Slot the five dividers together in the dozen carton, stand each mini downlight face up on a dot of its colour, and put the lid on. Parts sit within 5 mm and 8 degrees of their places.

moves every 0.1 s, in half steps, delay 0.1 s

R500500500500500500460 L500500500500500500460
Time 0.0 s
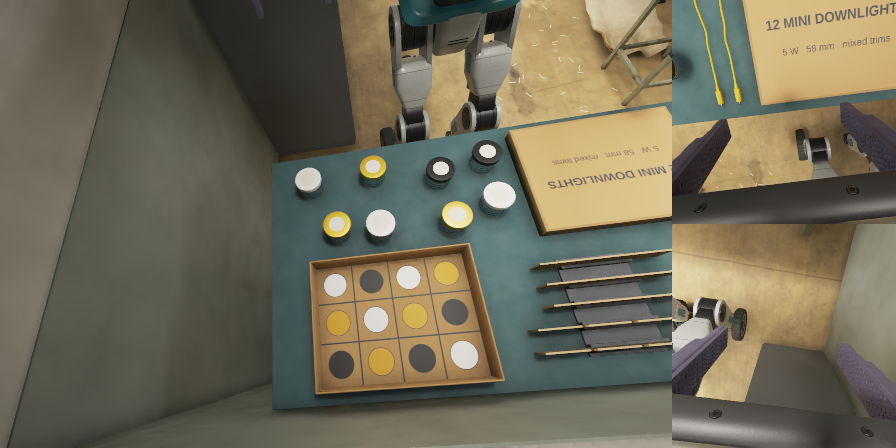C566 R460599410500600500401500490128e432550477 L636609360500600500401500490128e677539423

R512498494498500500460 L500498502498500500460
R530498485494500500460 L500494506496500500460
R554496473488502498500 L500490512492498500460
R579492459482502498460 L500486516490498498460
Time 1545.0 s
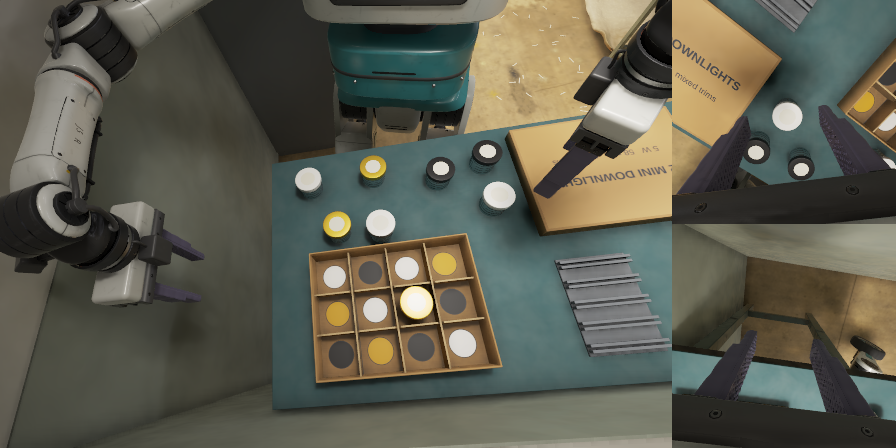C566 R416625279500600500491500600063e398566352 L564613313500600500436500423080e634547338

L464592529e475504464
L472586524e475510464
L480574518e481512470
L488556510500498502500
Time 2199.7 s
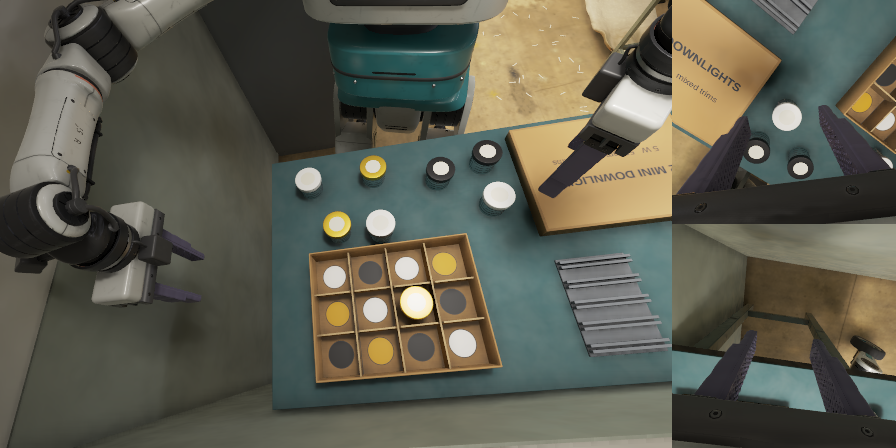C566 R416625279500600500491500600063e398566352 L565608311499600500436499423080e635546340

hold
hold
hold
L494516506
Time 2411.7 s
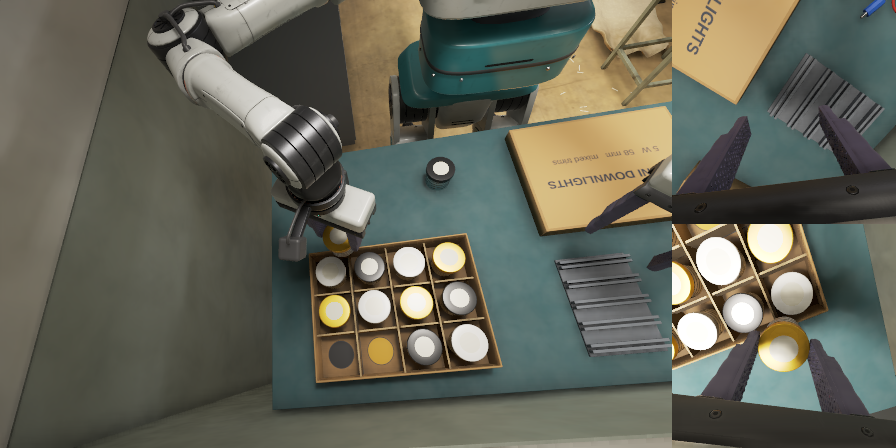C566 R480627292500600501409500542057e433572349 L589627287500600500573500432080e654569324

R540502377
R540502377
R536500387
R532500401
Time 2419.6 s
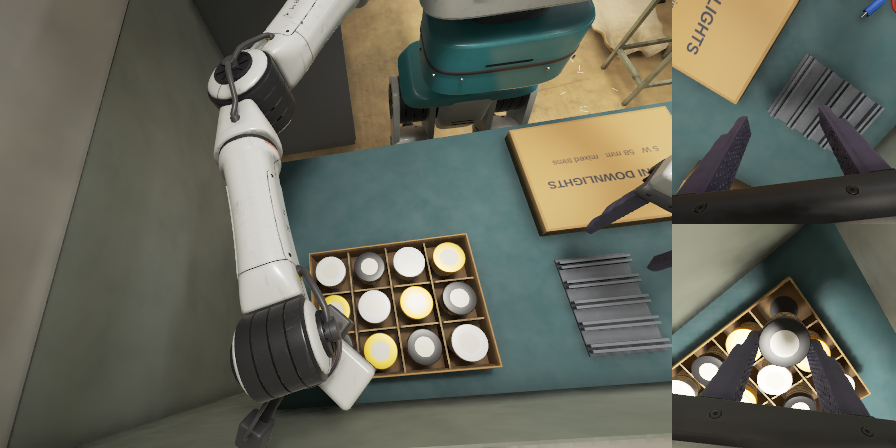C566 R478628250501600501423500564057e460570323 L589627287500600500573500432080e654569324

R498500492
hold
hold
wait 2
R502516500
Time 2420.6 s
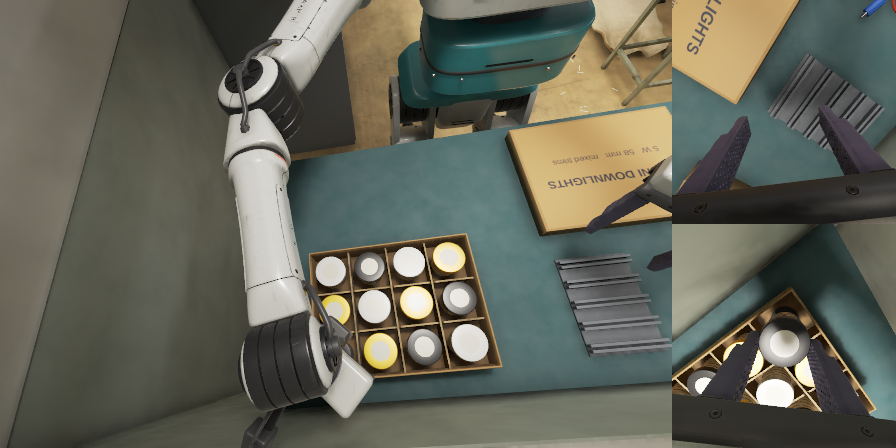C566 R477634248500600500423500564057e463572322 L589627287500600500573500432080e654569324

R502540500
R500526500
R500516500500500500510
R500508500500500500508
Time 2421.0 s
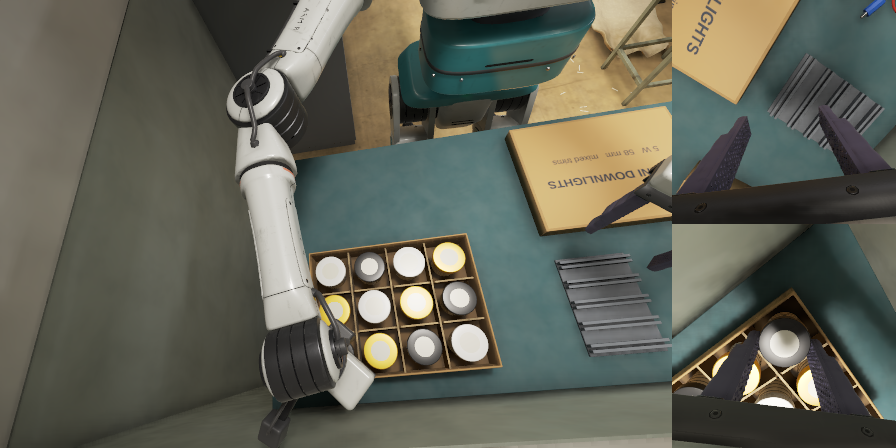C566 R477644248500600500423500564057e463576322 L589627287500600500573500432080e654569324

hold
hold
R500496500 L502500502500500500510
R500480500 L510502508500502500500
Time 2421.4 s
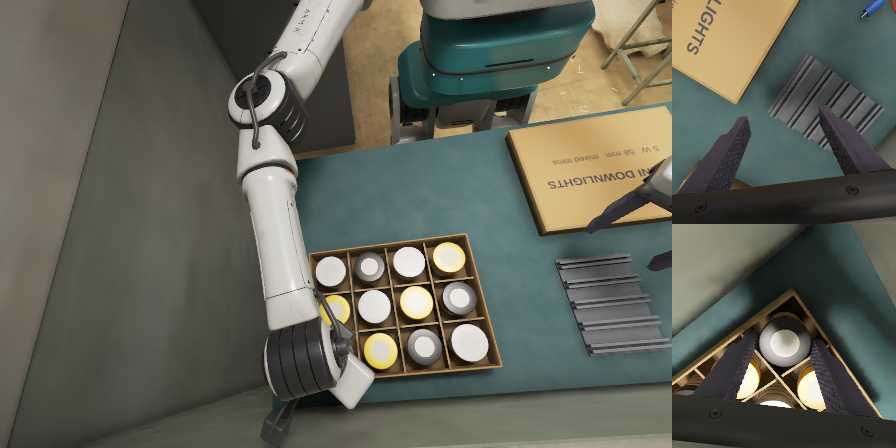C566 R477645248500600500423500564065e463577322 L589627287500600500573500432080e654569324

R504462504500502500526 L520504516500506500500
R526456526500508500500 L532504525500510500500
R553462553502514500500 L545506535500514500500
R573476573502520500500 L557508545500518500500
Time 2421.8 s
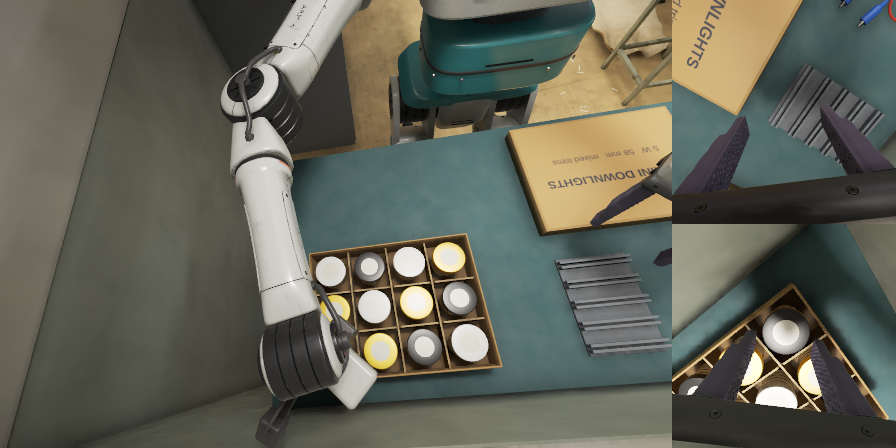C566 R480638250500600500425500566065e461574323 L593628290500600500570500429090e658570326

R585492585500522500500 L565510551500520500500
R592504590500524500500 L571512555502520500500
R592506590502524498500 L571512557502522500500
R592506588502524498500 L571512557502522500500
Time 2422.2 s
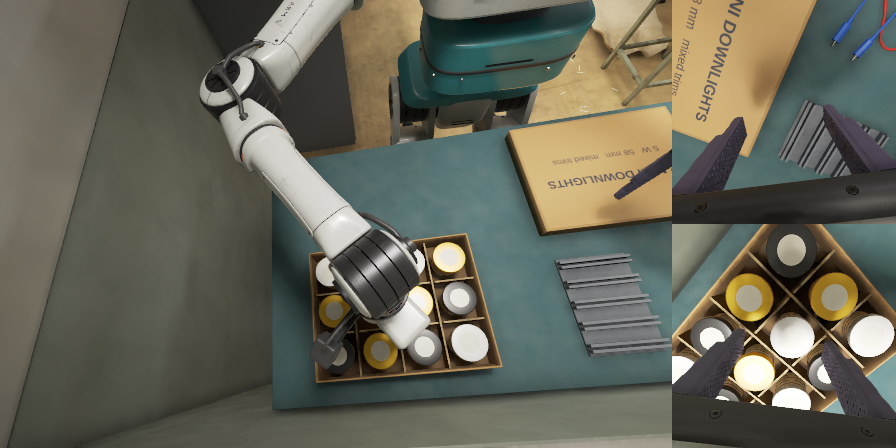C566 R497635267499600499436500577091e453576328 L607630301500600500559500419090e673572337

R592506590502524498500e506502496 L573512557502522498500
R594506590502524498500e516504490 L573512557500522498500
R594504590502522500500 L573510557500522500500
R592506590502522500500 L573512555502522500500
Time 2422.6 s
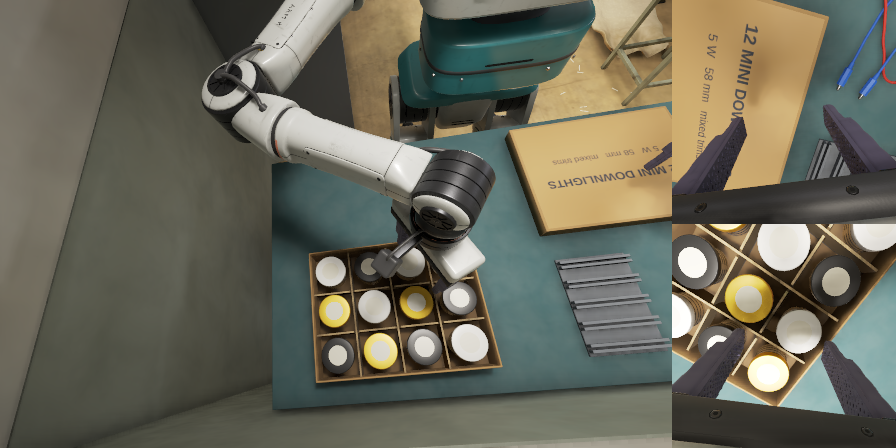C566 R517636287500600499451501587091e454577327 L623633313500600499544499410090e686572354

R592504588502524498500 L573512555502520500500
R592504588502524498500 L571512557502520498500
R590504590502524498500 L571512557500522498500
R590506588502524500500 L571510555500522500500
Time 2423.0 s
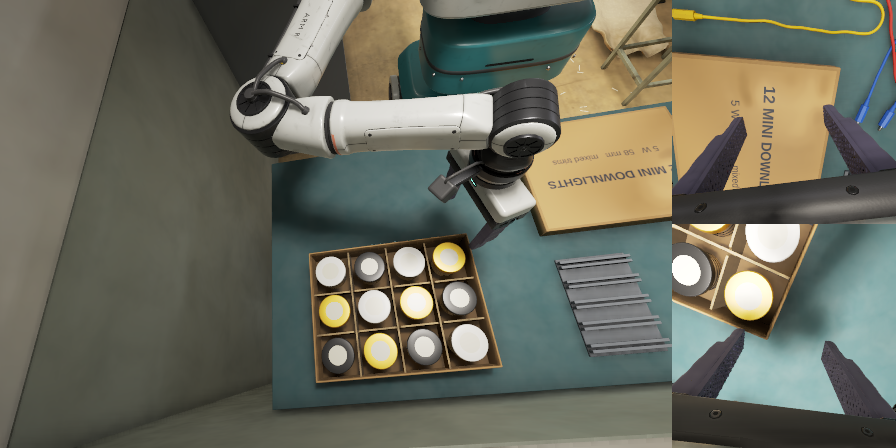C566 R537637306500600499467501594091e464580322 L639635326500600500529500404090e695570376

R590506586502524500500 L567510553502520500500
R583504581502522498500e586498477 L559510545502518500500
R571502571502518498500e576480481 L547508537500514500500e493490572
R553502553500514498500e560484487 L534504527500510498500
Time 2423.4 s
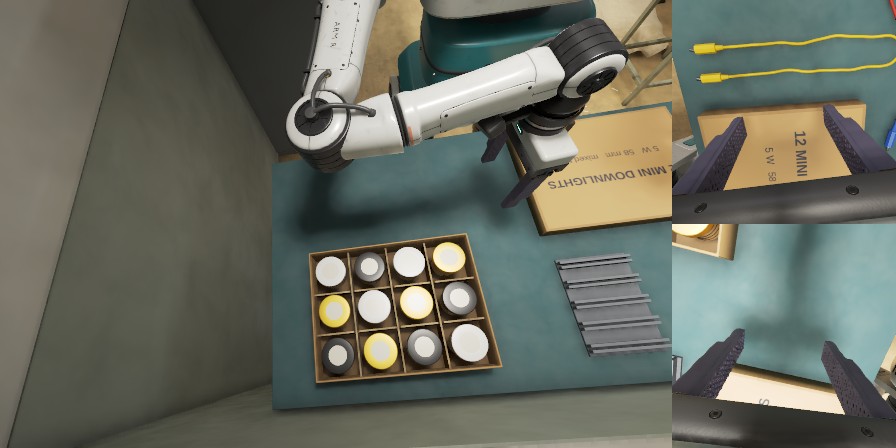C566 R556638325500600500484500599091e483582316 L653638337499600500514500401090e697566399

R537502535500510500500 L522502518500508498500
R518500516 L510502508
R504500504502502498500
L500500500
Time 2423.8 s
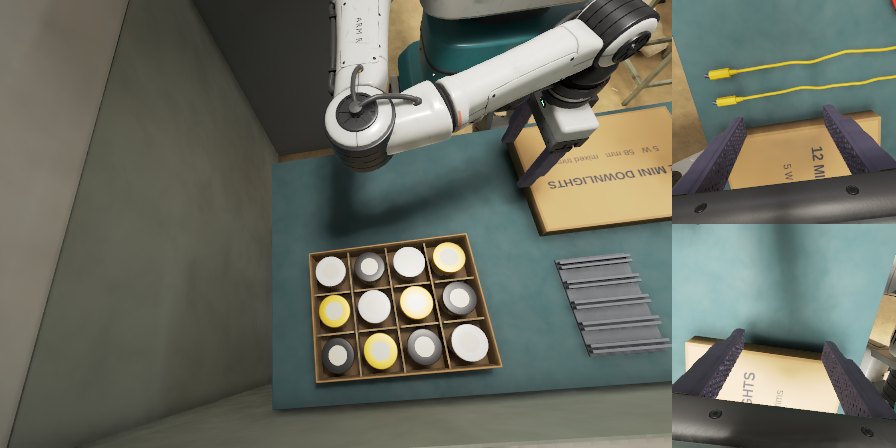C566 R565638334499600500492500600091e493579314 L658638341500600499508499400090e696566407

hold
R502502500 L500502500
R504516500 L496518500
R508534498 L492534500
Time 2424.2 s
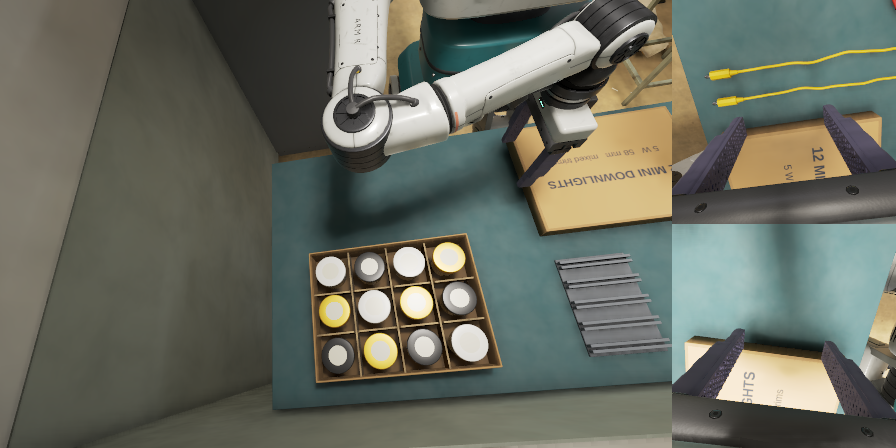C566 R565639334500600500492500600091e492580314 L659639341500600500508500400090e696566407

R510548498 L492548498
R510554500 L492556498500498500500
R508552502 L492552500
R508542502 L494542500
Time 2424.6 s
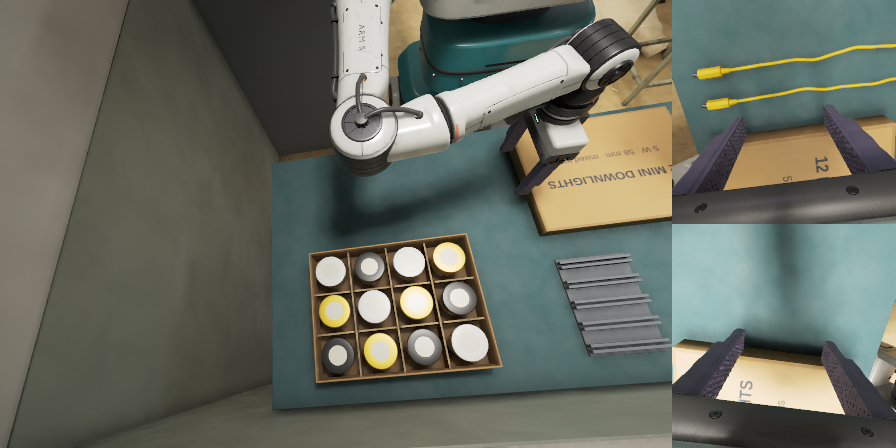C566 R566648334500600501492500600091e494585315 L657649341500600500509500400090e696566403

R510526502 L490526498
R514510500 L486512498
R516502500 L482502498
R516500502 L484500498
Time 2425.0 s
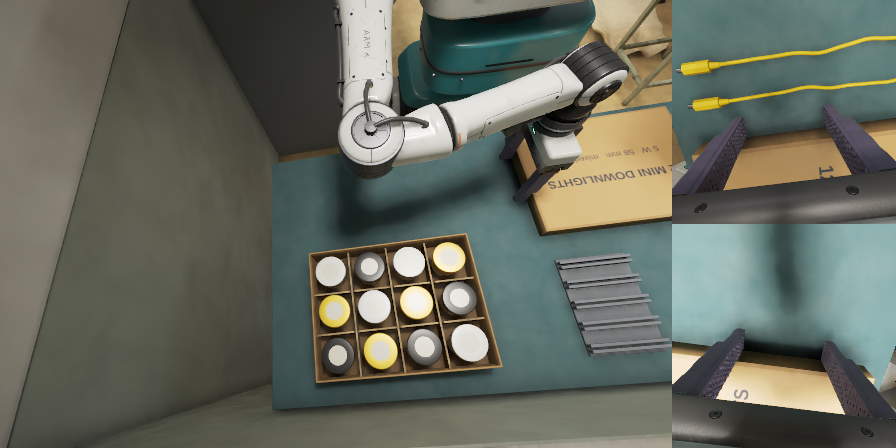C566 R569654334500600501492500600091e496588315 L655655341500600500509500400090e697567400

R512500502 L490500498
R510500502500500498500 L490500500
hold
hold
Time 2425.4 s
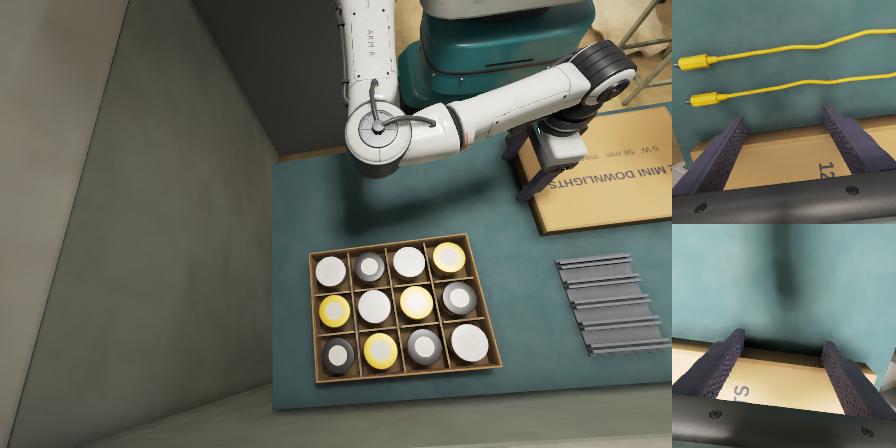C566 R570654334499600500492500600090e498588315 L653655341501600500508500400090e697567398

R510480502 L490480500
R510458502 L490458500
R508434500 L490434498
R504422498 L486422496
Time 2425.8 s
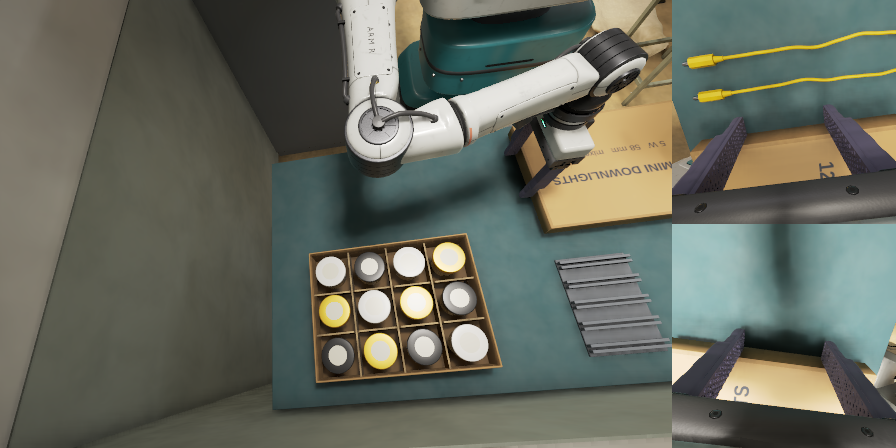C566 R570649334499600500492500600090e498586315 L653649341501600500509500400090e697567400

R486426488 L466428487
R462438477 L444442475
R439456463 L421458461
R425472455 L407472454
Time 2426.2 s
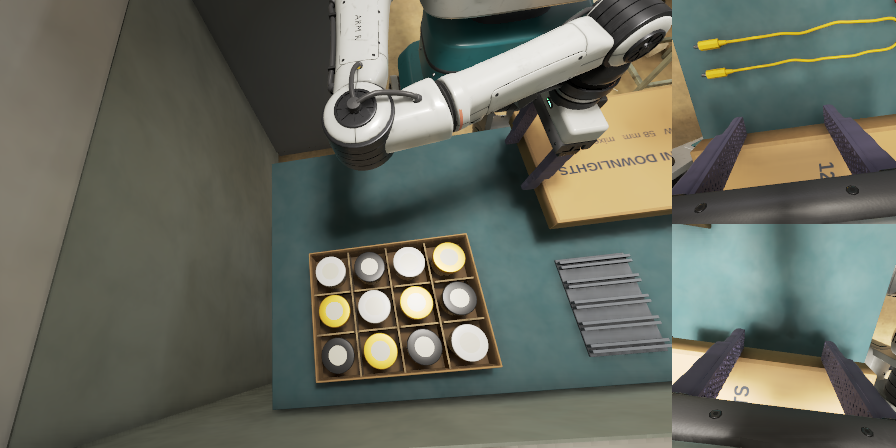C566 R563635330499600500491500600090e493578314 L646635337502600500509500400090e697567395

R419484451 L401486450500500504500e478512368
R417492451 L399494448e464504369
R417496451500500498500 L399496448e454506377
R417496451 L399496448
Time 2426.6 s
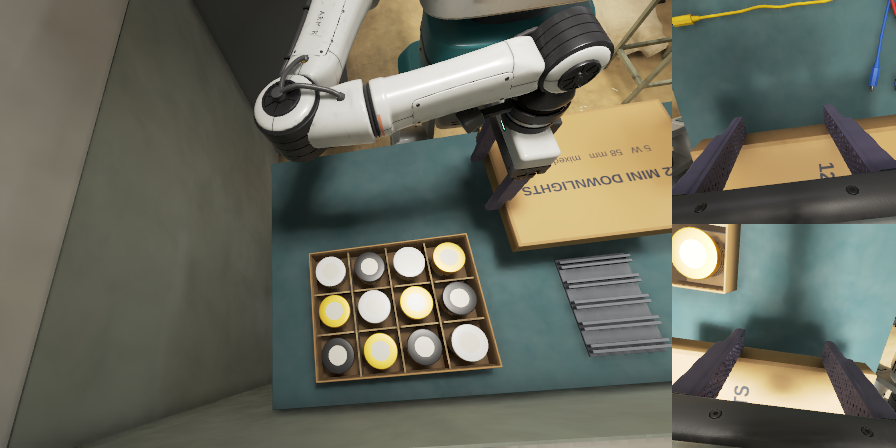C566 R544632319499600500491500600091e472576318 L627632326501600501509501400090e692570367

R417496451 L399496448
R415498451 L397498448
R415498449 L397498448
R417496451 L399496448
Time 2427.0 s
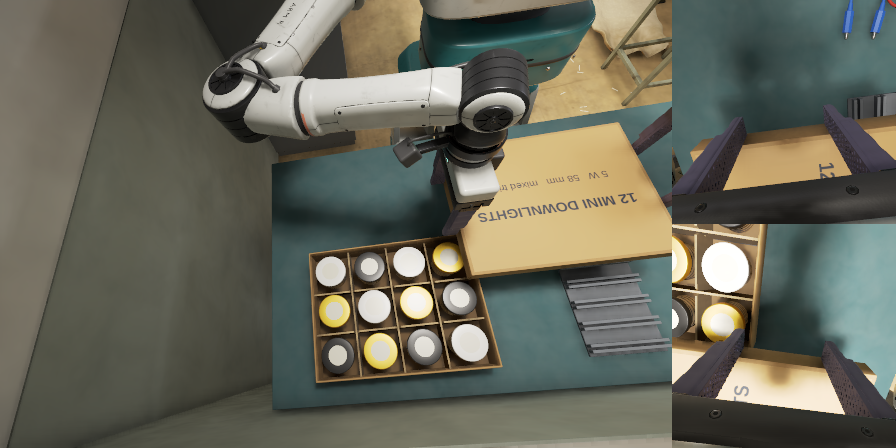C566 R524632308499600500491500600091e454576327 L607632315501600501509501400090e678572343

R417496451 L399496448
R415498451 L399496448
R415498449 L397496448
R417496449 L399496448
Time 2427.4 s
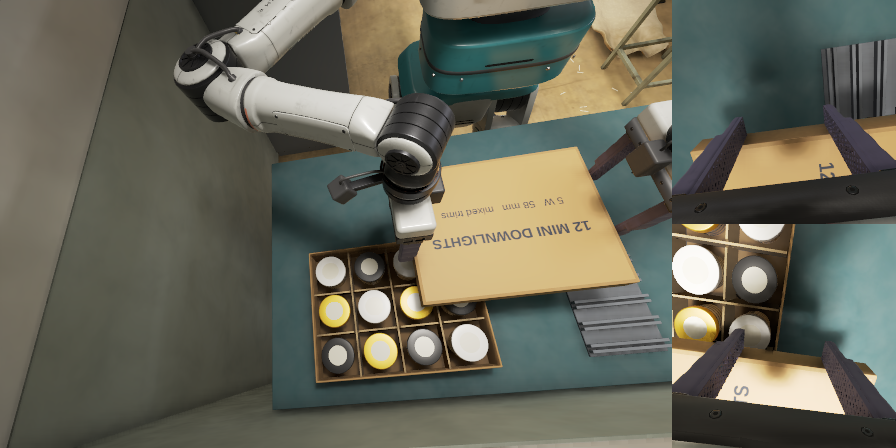C566 R504631297500600500491500600091e443575337 L587632304501600501509501400090e660573328

R419498453 L403496450
R425498457 L409496454
R443498465 L425496463
R466498477 L448498475
